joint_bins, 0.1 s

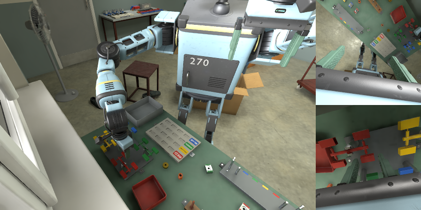R joints 98 39 -112 76 92 -65 68, 536 -296 859, 0 0 -100, -51 -86 0, 47. L joints 134 16 -82 66 -67 116 -122, 474 98 1338, -1 0 -100, 0 -100 0, 110. Torso joints 493. Base. Camera 921 -23 1509, -74 -22 -64, -29 96 1

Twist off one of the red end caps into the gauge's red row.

127 128 128 127 128 129 128 111 128 128 128 128 128 128 128 255 128 128 128 128
